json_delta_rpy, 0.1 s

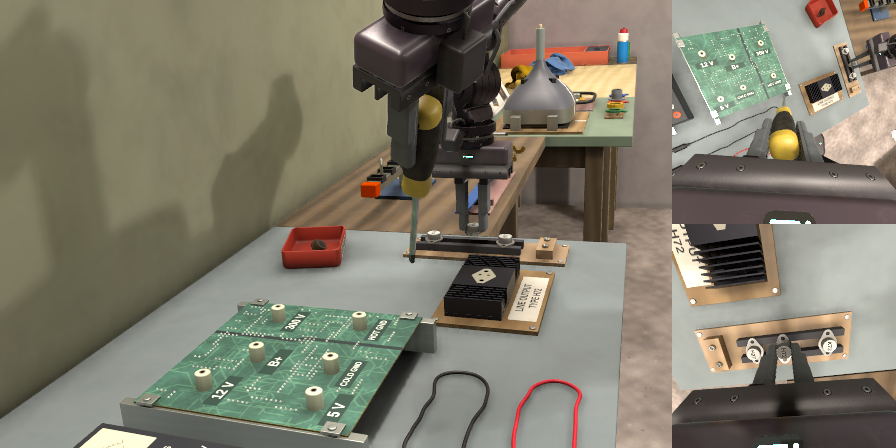R 457 -243 52, 0 0 -100, 98 -21 0, 18. L 485 218 274, 13 -48 -87, -58 -74 33, 30. Base. Camera 421 832 397, 21 -93 -30, -98 -20 -8

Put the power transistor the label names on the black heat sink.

{"right": {"position": {"x": -1.5, "y": 14.7, "z": 8.8}, "grip": 0.00}, "left": {"position": {"x": -0.2, "y": -0.5, "z": 0.2}, "grip": 0.00}}
